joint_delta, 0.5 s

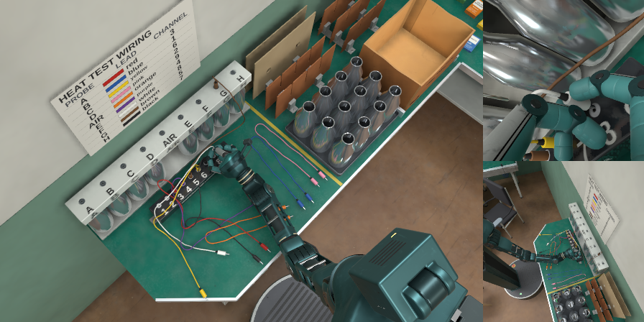R joints 25 18 64 145 -37 33, 676 -185 84, 95 -10 -31, -31 -4 -95, 21, tips 0 29 104, 13 8 135, -10 6 135. Torso joints 599. Base. Camera 190 252 1505, 24 -30 -92, -77 -64 1

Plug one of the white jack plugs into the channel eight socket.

R500495530481519523485t500500501i490494494m508496494 T489
